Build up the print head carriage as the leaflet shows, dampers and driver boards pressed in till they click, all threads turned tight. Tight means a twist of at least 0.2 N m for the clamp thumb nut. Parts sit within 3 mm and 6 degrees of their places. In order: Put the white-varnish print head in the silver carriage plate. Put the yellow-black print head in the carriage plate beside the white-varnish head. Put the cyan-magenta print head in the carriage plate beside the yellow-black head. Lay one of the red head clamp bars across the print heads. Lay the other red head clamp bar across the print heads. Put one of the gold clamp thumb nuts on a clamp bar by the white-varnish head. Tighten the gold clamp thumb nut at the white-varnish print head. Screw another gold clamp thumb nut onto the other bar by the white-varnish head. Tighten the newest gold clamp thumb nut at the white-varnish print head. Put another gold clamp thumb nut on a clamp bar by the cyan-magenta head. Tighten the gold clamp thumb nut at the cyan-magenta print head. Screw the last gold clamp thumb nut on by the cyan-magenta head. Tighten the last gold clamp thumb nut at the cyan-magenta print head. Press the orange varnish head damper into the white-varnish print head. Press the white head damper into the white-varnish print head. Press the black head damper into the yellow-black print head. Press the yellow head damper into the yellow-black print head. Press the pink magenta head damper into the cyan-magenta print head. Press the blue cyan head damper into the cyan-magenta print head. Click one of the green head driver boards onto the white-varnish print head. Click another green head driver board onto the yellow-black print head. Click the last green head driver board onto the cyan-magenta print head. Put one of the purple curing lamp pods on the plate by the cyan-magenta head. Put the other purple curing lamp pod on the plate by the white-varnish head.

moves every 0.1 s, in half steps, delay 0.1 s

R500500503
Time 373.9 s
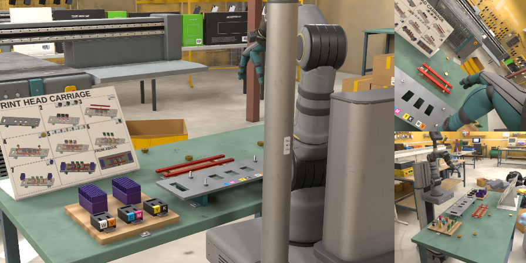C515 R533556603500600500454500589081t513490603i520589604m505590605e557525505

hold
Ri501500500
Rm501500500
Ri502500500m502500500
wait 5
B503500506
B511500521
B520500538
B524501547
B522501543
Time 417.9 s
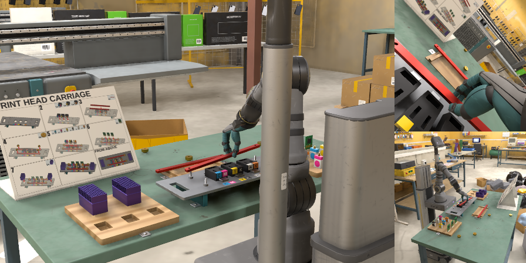C515 R521617626499600502442498581011t514526604i520550606m506549605e546543532

hold
hold
hold
R498498499500498500500
R498496499500494500500
hold
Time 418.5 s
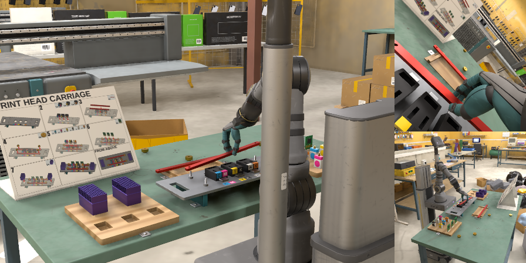C515 R521615626499600502441498581011t514526604i520550606m506549605e546543532

hold
hold
hold
hold
R500502500500498500500
R502504501
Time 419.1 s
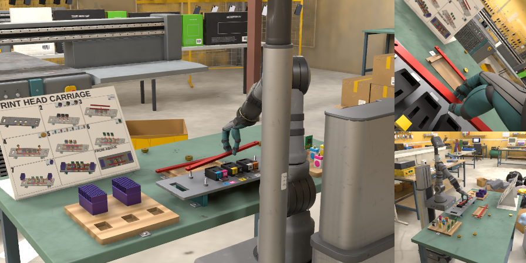C515 R521615626499600502440498580011t514526604i520550606m506549605e546543532

R502510501
R502512501
R500514500
R500514500
hold
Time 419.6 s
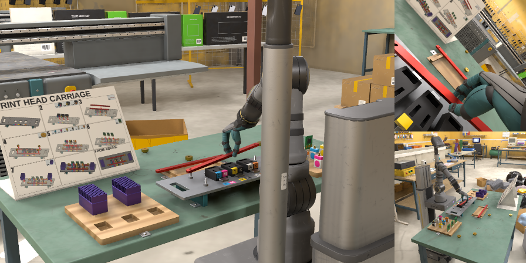C515 R521617626499600502439498579011t514526604i520550606m506549605e546543533

R499506502
hold
hold
hold
hold
hold
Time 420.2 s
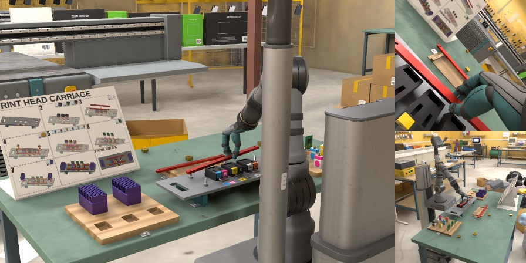C515 R521618626499600502439498579011t513526604i520550606m506549605e545543533

hold
R500504500
R500508500
R500512500
R500514500
R499514502
R499514502
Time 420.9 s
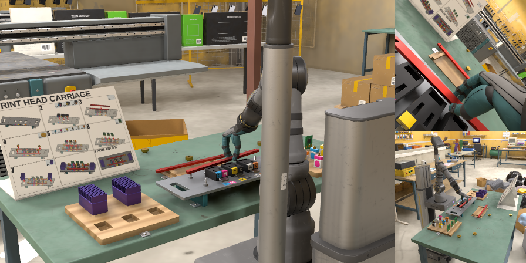C515 R521620626499600502439498579011t513526604i520550606m506549605e545543534

R499514502
R498514499
R498516499
R498516499
R500516500
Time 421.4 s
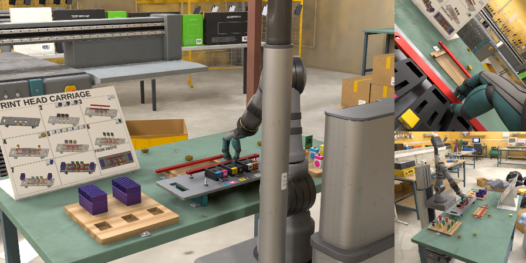C515 R521623626499600502439498579011t513526604i520550606m506549605e544544535

R500514500
R498510499
R498506499
hold
hold
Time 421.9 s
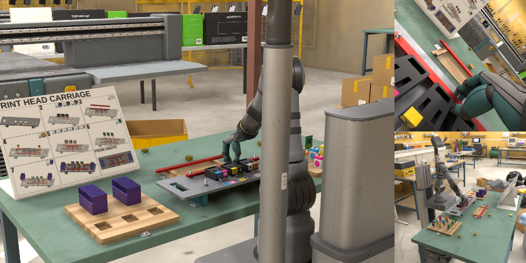C515 R521625626499600502439498579011t513526604i520550605m506549605e544544536

Rt501517493i499491496m499492496
Rt500507498i500496499m499497499
Rt500499500i500501500m500501500
Rt500499500
R499502502t500499500i499502500m501502500
R499500502t500498500i500502500m500502500
R500488503t500496500i500505500m500505500
R501472498t500491500i500510500m500510500
R501458486t500493500
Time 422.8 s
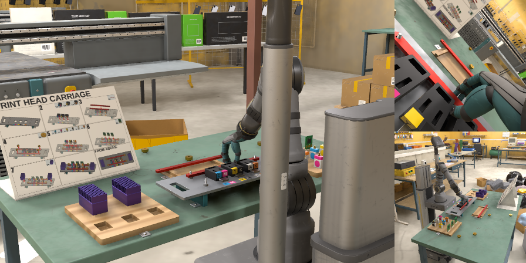C515 R521625626499600502439498579017t513523604i520553606m506552606e544544536

R497450468t500497500
R490462447
R479476442498502499500
R463490482
R447498537
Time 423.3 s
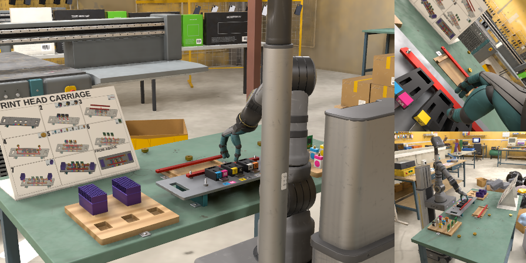C515 R520618620499600502439498579032t512517604i520562606m506562606e549543527

R438502586498502499500
R436504612m499500500
R437504623498502499500
R439504630
R439508630499504502500
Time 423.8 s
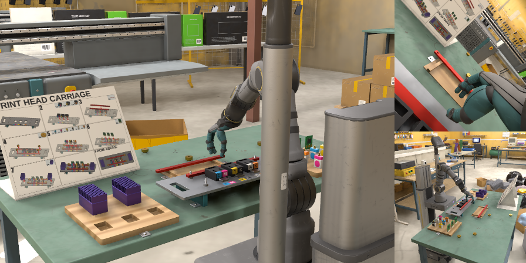C515 R510618630501600501440500580032t512517604i520562606m505562606e539545540

R441518628
R446534617
R454550603502502501500
R469560574
R479560547
